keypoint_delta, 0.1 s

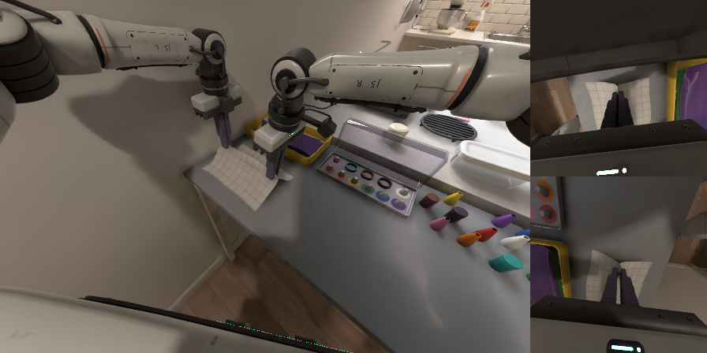R 20 357 335, -10 99 9, -65 0 -76, 8. L -127 357 468, -1 100 -1, 64 1 76, 2. Base. Head 10 48. Camera 425, 0 74 67, 100 0 0

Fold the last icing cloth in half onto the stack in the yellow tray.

R499474501499500497505500503 L500474501 B500500500
